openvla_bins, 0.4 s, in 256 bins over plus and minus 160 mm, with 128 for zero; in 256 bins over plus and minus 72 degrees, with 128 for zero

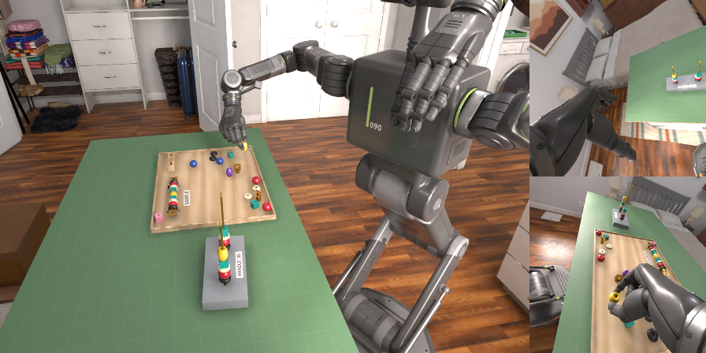R -74 -109 1310, 30 86 41, -28 49 -83, 8, tips 15 29 124, 16 61 125, 7 44 68, -10 40 60, -21 39 54. L 234 -100 570, 1 86 51, 77 -33 55, 96, tips 15 12 123, 21 -106 124, 4 -106 125, -13 -107 122, -28 -104 102. Base. Camera 643, 0 -86 -51

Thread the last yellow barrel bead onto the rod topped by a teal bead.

122 143 53 128 144 137 0 128 128 128 128 128 128 128 128 126 128 129 127 128 128 127 128 128 128 128 128 128 255 128 128 128 128 128 128 128 128 128 128 128 128 128 128 128 128 128 128
